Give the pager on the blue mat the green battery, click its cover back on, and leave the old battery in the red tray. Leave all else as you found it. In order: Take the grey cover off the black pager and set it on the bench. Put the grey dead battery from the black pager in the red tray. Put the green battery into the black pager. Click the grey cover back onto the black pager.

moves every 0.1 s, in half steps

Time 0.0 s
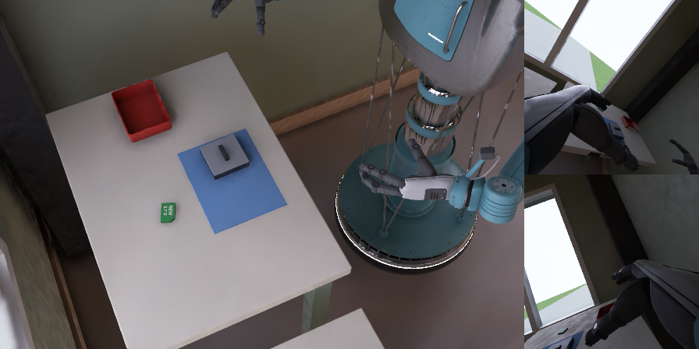C557 R480797550474521406410460516096t515488623i521606624m504606625e569775629 L557778435446515583584502554096t515512623i521394624m504394625e646788464

hold
B502499505
B508497517
B515495533
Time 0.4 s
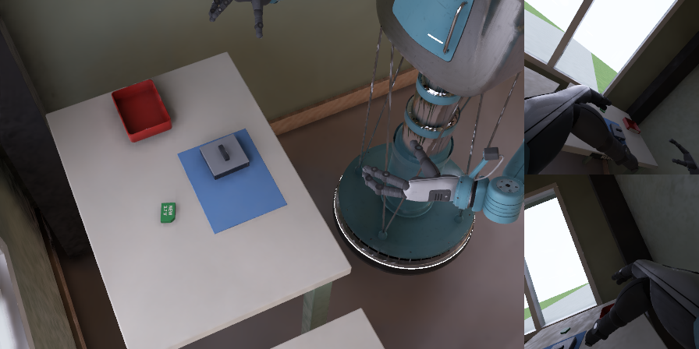C557 R478796545477521405409460513096t515488623i521606624m504606625e566775627 L559778433444515581582502557096t515512623i521394624m504394625e646788464

B522494548
B528492559
B531491566
B531491568
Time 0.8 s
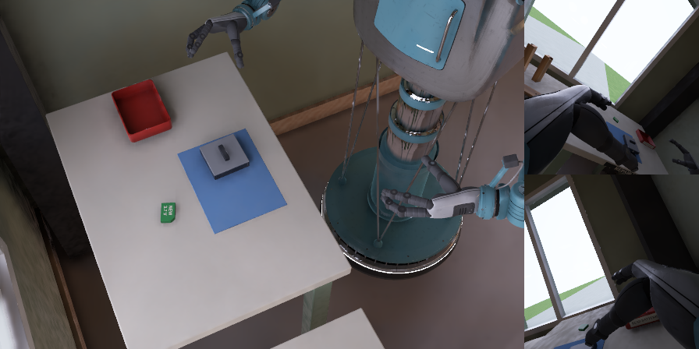C557 R466797516495521402409460496096t515488623i521606624m504606625e540775615 L566778422430515570570502571096t515512623i521394624m504394625e647788468

B530492565
B526493557
B521494545
B514496531
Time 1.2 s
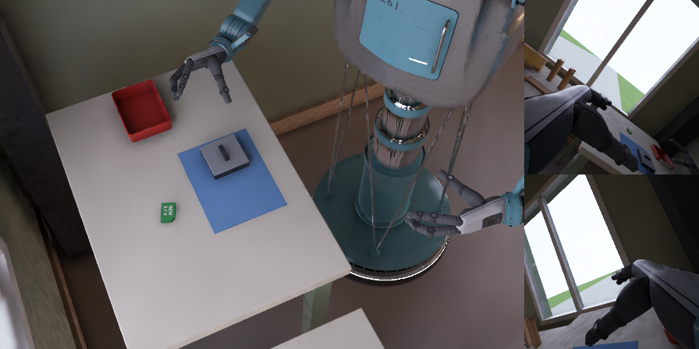C557 R460797490510521403410460482096t515488623i521606624m504606625e515775598 L574778412419515557558502581096t515512623i521394624m504394625e647788472

B506498514
hold
hold
hold
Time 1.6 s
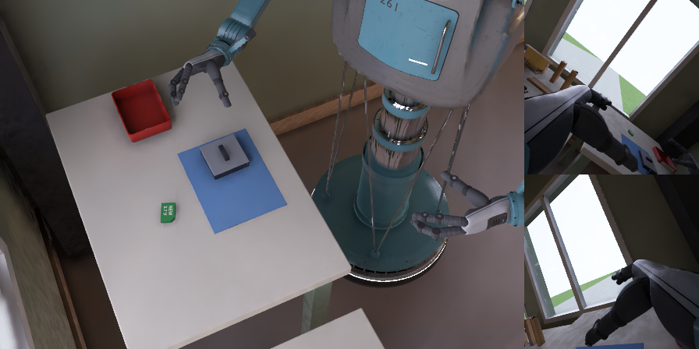C557 R461797488512521403411460480096t515488623i521606624m504606625e512775595 L575778412419515556557502582096t515512623i521394624m504394625e647788472

hold
hold
hold
hold
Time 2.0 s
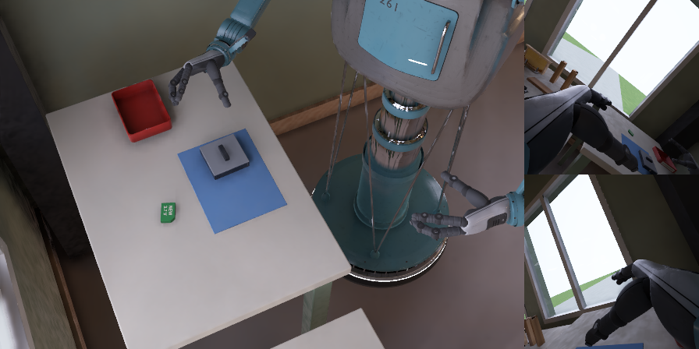C557 R460797488512521403411460480096t515488623i521606624m504606625e512775595 L575778412419515556557502582096t515512623i521394624m504394625e647788472

L500504500
R500498500e500506504 L500510500e512506498
Re500512506 L500516500e518512496
Re500518508 L500522500e516520496
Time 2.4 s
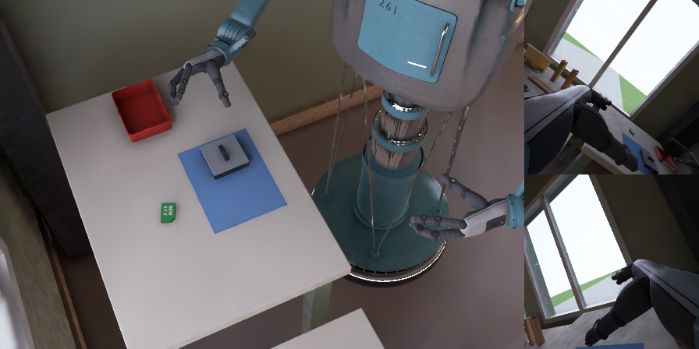C557 R460797488512521403411460480096t515488623i521606624m504606625e512776596 L575781412419515556557502582096t515512623i521394624m504394625e649789472

Re500522508 L500528500e514526496
Re502526510 L500534500e514530496
Re502528510 L500538500e512534496
R500498500e500530510 L500542500e510536496
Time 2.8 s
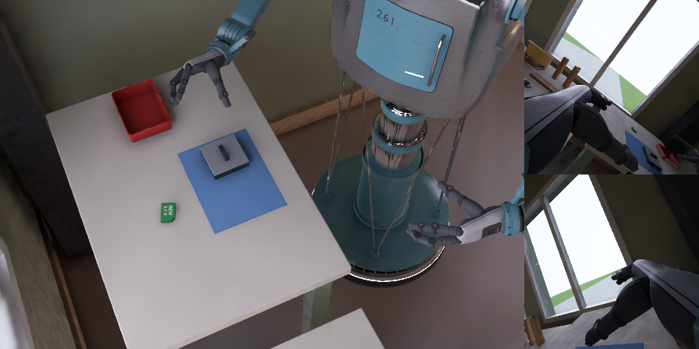C557 R460796488512521403411460480096t515488623i521606624m504606625e513781597 L575788412419515556557502582096t515512623i521394624m504394625e651795471

Re500532510 L500544500e510538496
Re500532508 L500542500e510538496
Re500532508 L500540500e510538496
Re498530506 L500538500e510536496
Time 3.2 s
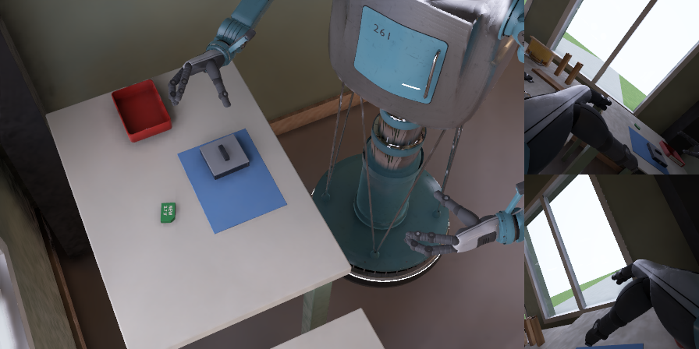C557 R460796488512522403411460480096t515488623i521606624m504606625e513787599 L575797412419515556557502582096t515512623i521394624m504394625e654803470

R500500500e498526506 L500534500e508530496
R500500500e498522504 L500528500e508524498
R500502500e500518502 L500522500e508518498
Re500512502 L500516500e508514498
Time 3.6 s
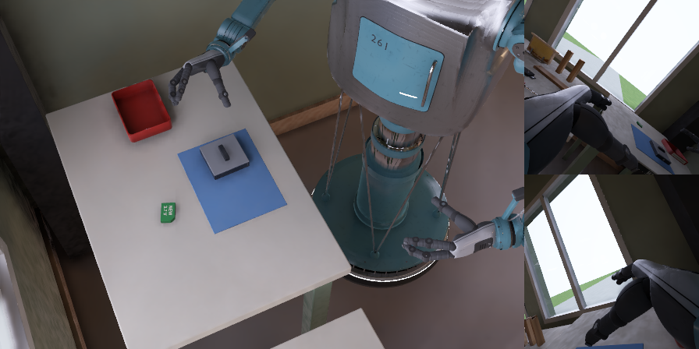C557 R460796488512521403411460480096t515488623i521606624m504606625e512792600 L575802412419515556557502582096t515512623i521394624m504394625e655808470

L500508500e506506498
Le504500498
hold
hold
L500502500
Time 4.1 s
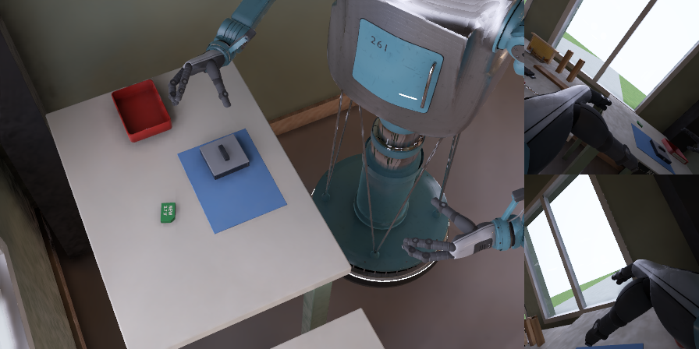C557 R460797488512521403411460480096t515488623i521606624m504606625e512793600 L575803412419515556557502582096t515512623i521394624m504394625e656809470

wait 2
Li499500500m500507500
Li497500500m500533494
Li495500500m501555473
Li495500500m502550457
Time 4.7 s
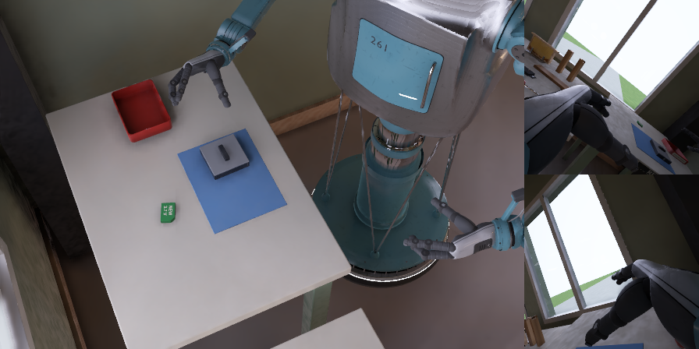C557 R460797488512521403411460480096t515488623i521606624m504606625e512793600 L575803412419515556557502582085t515512623i518395624m504429617e656809470

Lm502527461
hold
Lm500503492
Lm500501494
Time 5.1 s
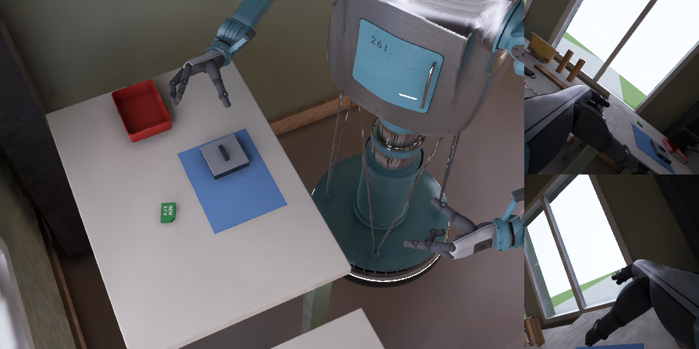C557 R460797488512521403411460480096t515488623i521606624m504606625e512793600 L575803412419515556557502582072t515512623i515395624m506456578e656809470

Lm500500496
hold
Rm500497500
Ri498500500m500480498
Ri496500500m500453483
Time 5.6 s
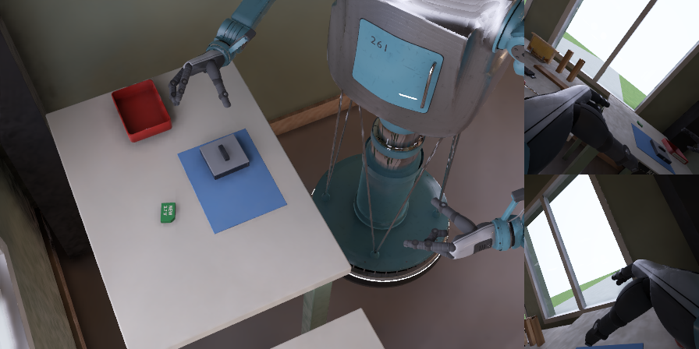C557 R460797488512521403411460480096t515488623i521606624m504600625e512793600 L575803412419515556557502582072t515512623i515395624m506457574e656809470

Ri495500500m502445459
Rm502462454
Ri498500500m502485468
hold
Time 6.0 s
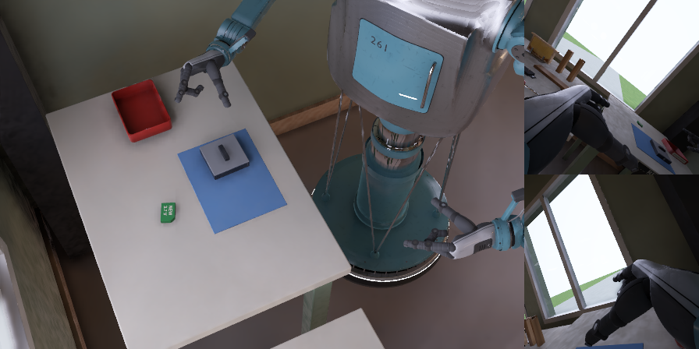C557 R460797488512521403411460480071t515488623i516604624m506544578e512793600 L575803412419515556557502582072t515512623i515395624m506457574e656809470

Rm500499496
hold
hold
hold
R504506494510500500500t500501500i500499500 L484502508498502498500
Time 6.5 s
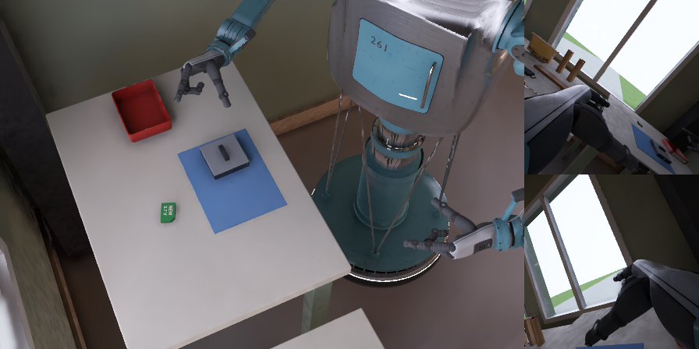C557 R460797488512522403411460480071t515488623i516605624m506543574e512793600 L575803412419515556557502582072t515512623i515395624m506457574e656809470

R506510488520500498500t500507502i500493502 L464504518
R508512486526500498500t500512501i500489501 L438508528496504496500
R510512486526498498500t500514500i499485498 L420510536496506492500
R510514484528498498500t500511497i500488494 L406510544494506490500
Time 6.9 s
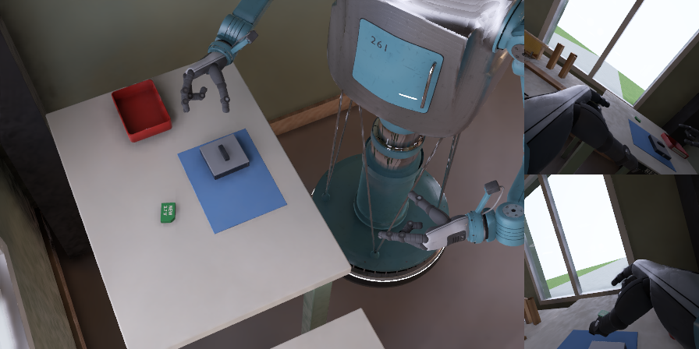C557 R462800485513539409410466473050t515502624i515590624m506543574e511793600 L561805418422520559560502580072t515512623i515395624m506457574e652811469

R510516484528498498500t500509492i500489487 L402512546494506492500
R510514484528500498500t500511485i501489485 L400512546494506492500
R510514482528500498500t500510486i501490489 L400512546494506490500
R510514482528498498500t501511490i501490495 L400512546494506490500
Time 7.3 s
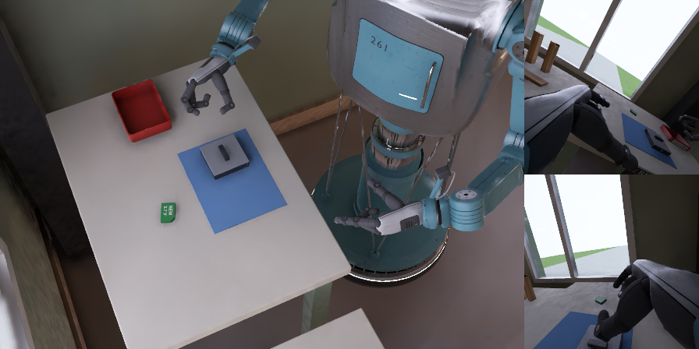C557 R465804482514556418410473466029t516515609i516576608m506543574e506794597 L540808428426527561564501577072t515512623i515395624m506457574e643813468

R510514482528498498500t501511496i501491499 L400512546494506492500e446508482
R510514482528498498500t501509498i500495500 L400512548494506492500e452502470
R510514482528500498500t500503499i500496500 L402512546494506490500e456496456
R510516482530500498500 L402512546494508490500e452490448
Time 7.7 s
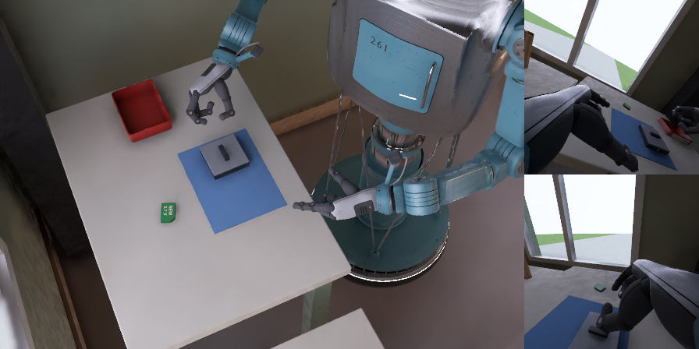C557 R467808479515571431410482461017t517524606i517568608m506543574e499795592 L520811439431535564568500573072t515512623i515395624m506457574e632814462

R510516482528498498500t500499500i500498500 L400514546494508490500e446486444
R510516482528498498500t501502500 L400514546494506492500e438482448
R510518482528498498500t501503500 L400512546494506492500e430478452
R512520482528498498500t500501499i500497499 L402512546494506492500e418476468
